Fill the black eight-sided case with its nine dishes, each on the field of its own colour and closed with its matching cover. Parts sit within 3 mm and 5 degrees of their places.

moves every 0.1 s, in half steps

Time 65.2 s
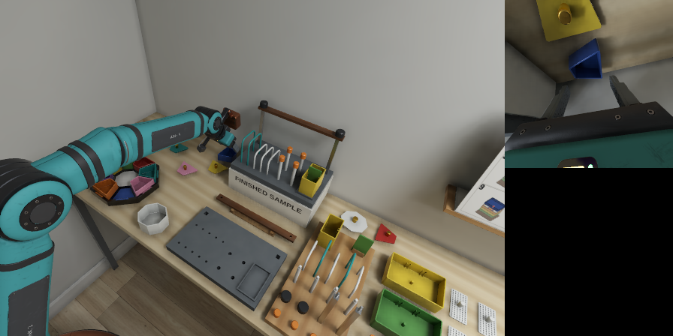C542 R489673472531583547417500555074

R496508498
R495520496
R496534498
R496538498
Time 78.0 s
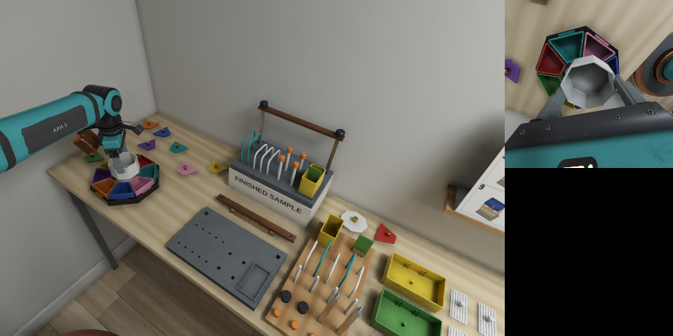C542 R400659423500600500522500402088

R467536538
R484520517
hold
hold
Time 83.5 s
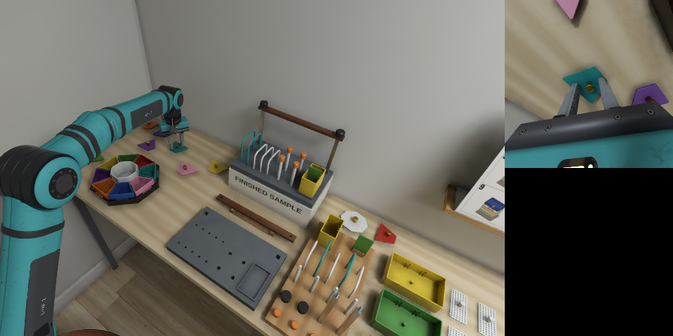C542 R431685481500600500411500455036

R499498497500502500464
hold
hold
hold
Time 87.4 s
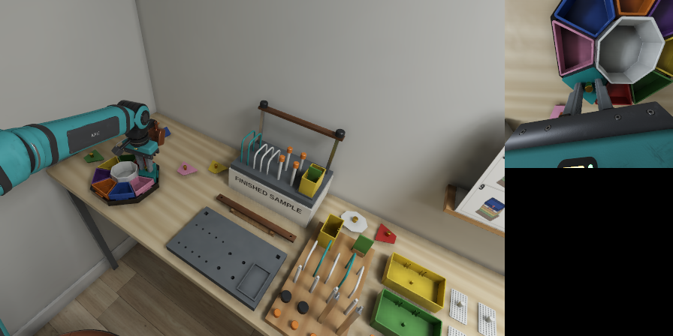C542 R415675433500600499405500532026

hold
R499490498
R499478498
R505464503500504500500
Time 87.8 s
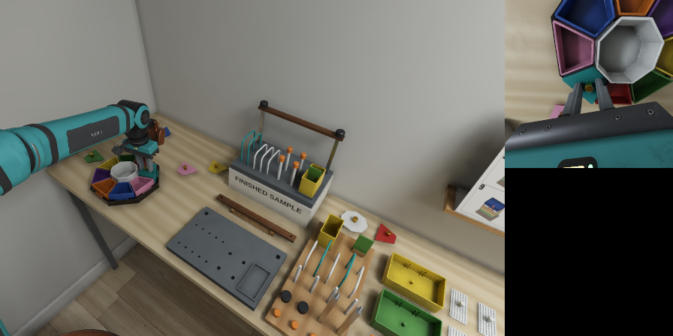C542 R415674433500600499405500532026

R515450506500510500500
R539452516500520500503
R568466531502534499500
R594486542502548499503
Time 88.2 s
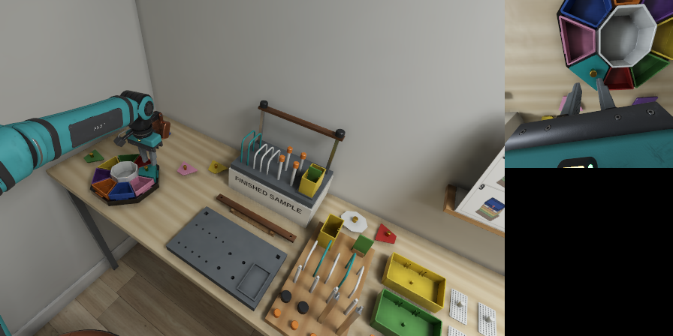C542 R420667435500600500409500541029

R611498551502556499500
R615514551500558500500
R607534549499554498500
R584544538500544497505
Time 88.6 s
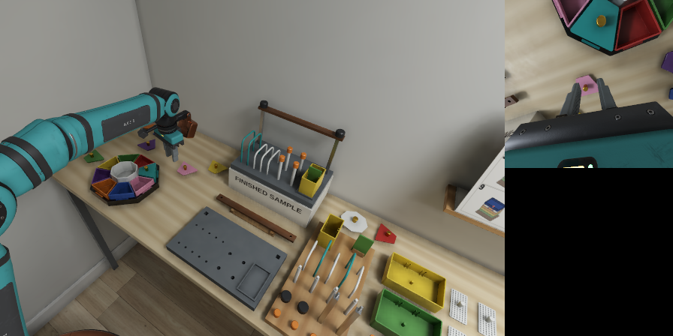C542 R439669444499600500427500569031

R556542524500530497500
R529528510501516499500
hold
R502504501
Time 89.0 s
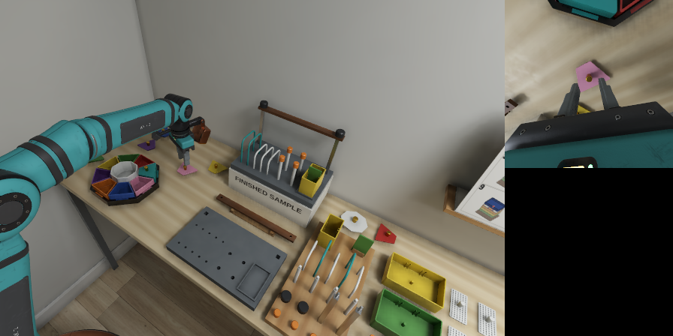C542 R447675447500600500437500578036

hold
hold
hold
R498508499
R498520499
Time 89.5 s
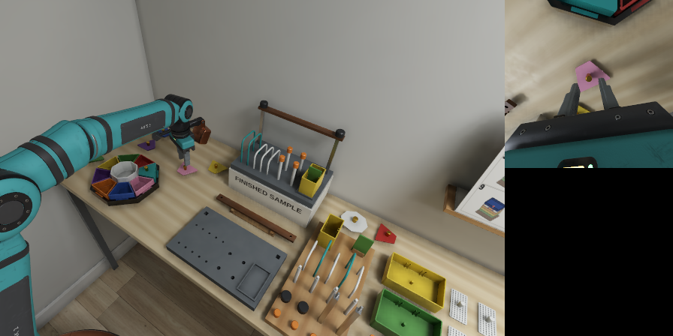C542 R447675448500600500437500578036

R498534499
R497538497
R497534497
R498526499
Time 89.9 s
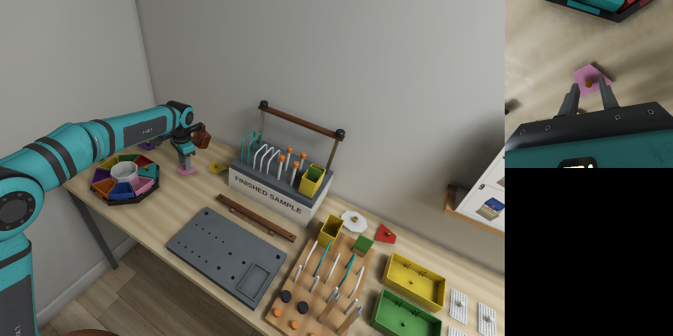C542 R447682448500600500437500578036

R498516499
R498508499
hold
hold
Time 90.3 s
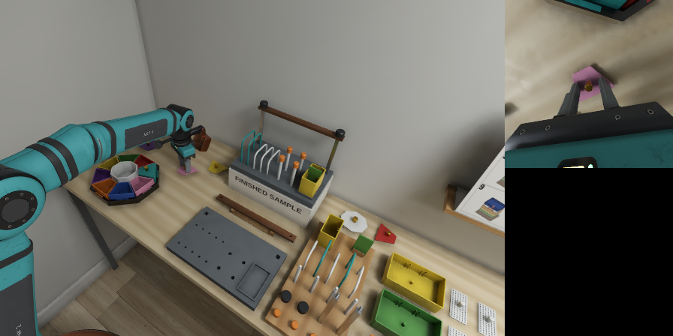C542 R447684448500600500437500578036

R498498499500500500464
hold
hold
R498496499
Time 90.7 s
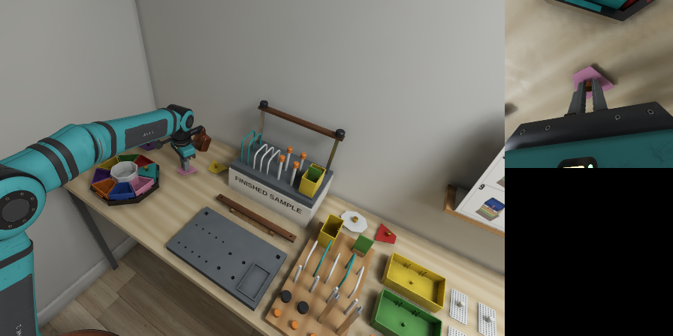C542 R447685448500600500437500578013

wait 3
R494486495500506500500
R488470490500514500500
R470438474500534500500
R451412458500556500500
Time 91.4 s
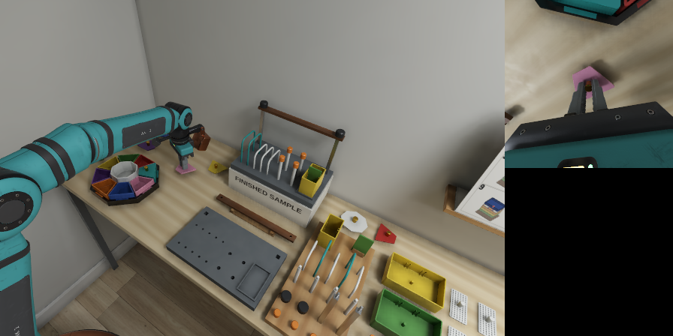C542 R445681446500600500444500583013

R433400442500580500500
R423406432500594500500
R417434428500602500500
R413462426500606500500
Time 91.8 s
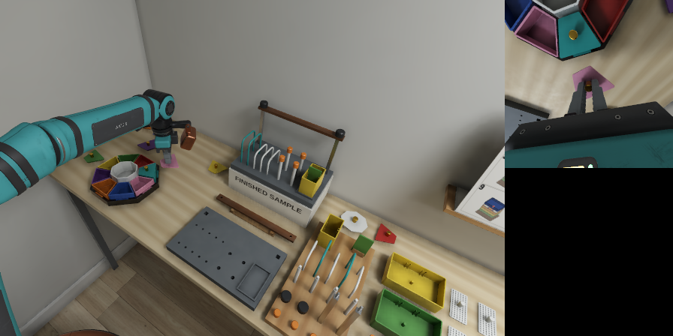C542 R433665436500600501492499600013

R414484426500608500500
R414494428498606500500
R422498432498598500500
R432502440499584503500
